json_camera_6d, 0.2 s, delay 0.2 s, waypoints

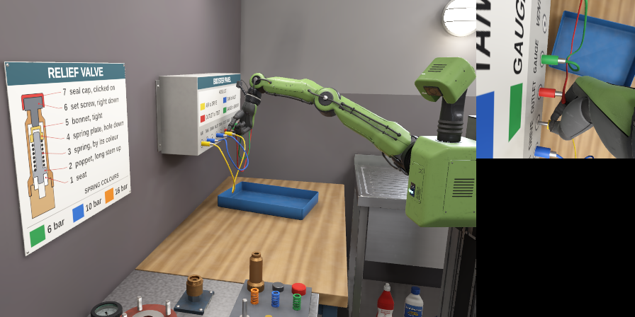R -33 -106 1617, -67 59 -45, 23 75 62, 0, tips 15 41 123, 16 55 124, 7 43 70, -10 41 62. Base. Camera 599, 1 -98 -22
{"arm": {"position": [-0.033, -0.106, 1.617], "rotation": [-0.702, -0.315, 0.639, 0.232, 0.747, 0.623], "gripper": 0.000, "thumb": [0.015, 0.041, 0.123], "index": [0.016, 0.055, 0.124], "middle": [0.007, 0.043, 0.070], "ring": [-0.010, 0.041, 0.062]}, "base": [0.000, 0.000, 0.000]}

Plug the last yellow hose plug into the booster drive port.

{"arm": {"position": [-0.031, -0.104, 1.616], "rotation": [-0.707, -0.302, 0.639, 0.226, 0.760, 0.609], "gripper": 0.016, "thumb": [0.015, 0.026, 0.124], "index": [0.015, 0.070, 0.125], "middle": [0.006, 0.044, 0.073], "ring": [-0.010, 0.040, 0.066]}, "base": [0.000, 0.000, -0.001]}
